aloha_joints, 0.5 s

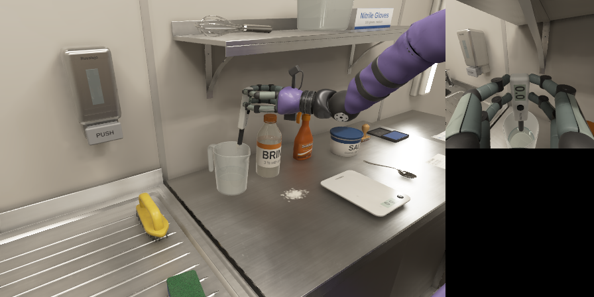R joints 76 17 -21 118 137 55 -56, 147 -622 321, 47 -88 -2, -88 -47 0, 28, tips 18 -22 146, 18 22 146, -18 22 146, -18 -22 146. Torso joints 531. Camera 634 21 527, -47 -78 -41, -85 53 -2
[1.328, 0.290, -0.369, 2.058, 2.387, 0.962, -0.969, 0.22, 0.018, -0.022, 0.146, 0.018, 0.022, 0.146, -0.018, 0.022, 0.146, -0.018, -0.022, 0.146, 0.531]

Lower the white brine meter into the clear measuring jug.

[1.313, 0.328, -0.366, 2.002, 2.312, 0.843, -0.895, 0.10, 0.018, 0.000, 0.137, 0.018, -0.010, 0.132, -0.018, -0.009, 0.132, -0.018, 0.008, 0.132, 0.531]
